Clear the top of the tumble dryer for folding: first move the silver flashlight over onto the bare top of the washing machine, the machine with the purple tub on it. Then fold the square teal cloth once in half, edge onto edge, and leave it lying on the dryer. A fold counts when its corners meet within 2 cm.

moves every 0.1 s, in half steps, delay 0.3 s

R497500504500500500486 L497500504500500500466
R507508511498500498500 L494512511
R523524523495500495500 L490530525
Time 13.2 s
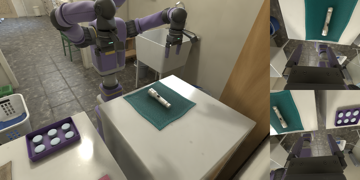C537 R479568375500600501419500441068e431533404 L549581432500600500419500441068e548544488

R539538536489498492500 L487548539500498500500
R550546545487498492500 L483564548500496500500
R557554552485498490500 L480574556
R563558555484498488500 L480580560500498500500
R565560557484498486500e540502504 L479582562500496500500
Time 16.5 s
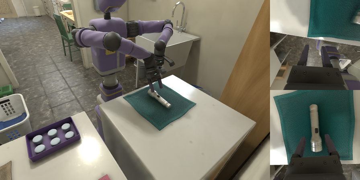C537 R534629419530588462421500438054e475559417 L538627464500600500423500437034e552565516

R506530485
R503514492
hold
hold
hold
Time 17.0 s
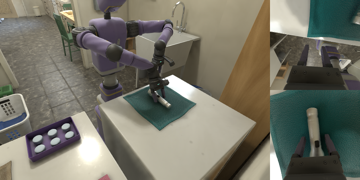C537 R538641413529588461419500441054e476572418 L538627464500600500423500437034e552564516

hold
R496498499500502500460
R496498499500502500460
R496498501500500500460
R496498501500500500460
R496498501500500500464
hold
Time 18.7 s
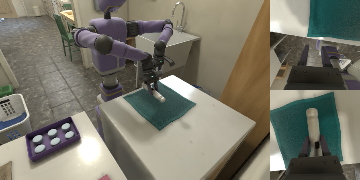C537 R526624406526587459415500447029e467559409 L537627464500600500423500437034e552564516

R420498422500520500500
R422498422500518500500
R422500422498518500500
R422500422498520500500
R420498422500520502500
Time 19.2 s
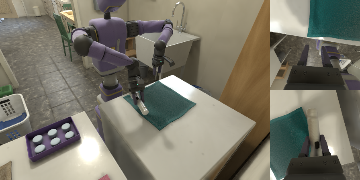C537 R506624384518588455407500463029e449557398 L538627464500600500423500437034e552564516

R422498422500518500500
R422498422500518500500e448518495
R422498424500520500500e456516498
R422500424498520502500
R422498424498518502500
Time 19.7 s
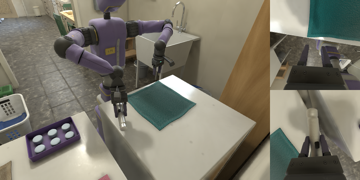C537 R485624362511588453402501479029e432558394 L537627464500600500423500437034e552564516

R424498425500518500500
R424502425500518500500
R431516428498516500500
R442536435498514500500
R461550448498510500500
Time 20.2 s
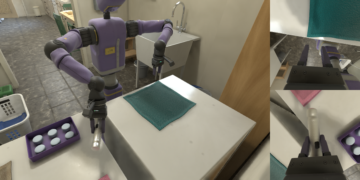C537 R465624341502588452400500497029e421561394 L537627464500600500423500437034e552564516

R479556465500506500500
R490552482
R497538494
R500522500
R501508504
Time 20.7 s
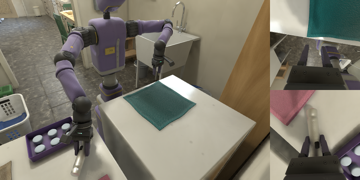C537 R454637325497588452400500506029e428572394 L537627464500600500423500437034e552564516

hold
hold
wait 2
R497498508498500500513
hold
hold
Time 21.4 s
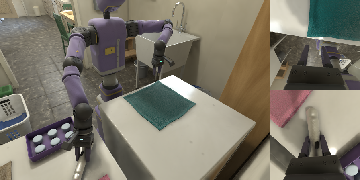C537 R454642324497588452400500506029e434579395 L537627464500600500423500437034e552564516

hold
R499492506
R498472512
R499450522
R503436537504496501500
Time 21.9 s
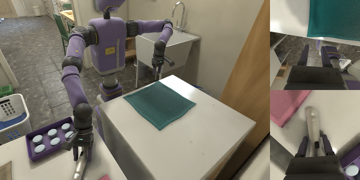C537 R454642324497587451400501506042e433579395 L537627464500600500423500437034e552564516

R509432554506492501500
R520444575510486499500
R531464593514480500500
R539484600516476500500
R542496605518474502500e493482505
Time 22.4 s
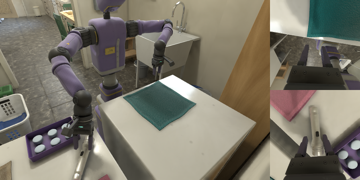C537 R455629331499588453400500503042e422566394 L537627464500600500423500437034e552564516

R542500605520474503500
R542500605520474503500
R542502607520474505500
R540502607520474505500
R540500607517474506500
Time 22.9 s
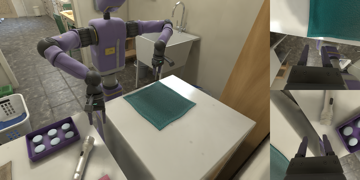C537 R465624358506594467402500481042e414560396 L537627464500600500423500437034e552564516

R540500607517472506500
R540502605519472507500e553488495
R540502605519474509500e561488496
R538504604515476508500
R538508604515476508500 L498500502
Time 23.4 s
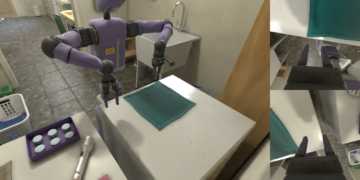C537 R476625386507598484409499458042e420558395 L537627464500600500423500437034e552564516

R535516598513482506500 L500510502
R530522587510488503500 L502520502
R524526572506492503500 L502522502
R517526555 L502520502
R508516531 L498512502
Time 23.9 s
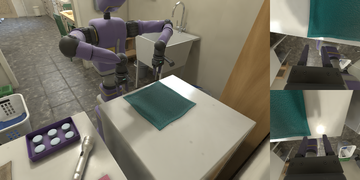C537 R487627413501600498421499439042e438557395 L538628464500600500423500437034e552565516

hold
R498500502 L496498499
hold
hold
hold
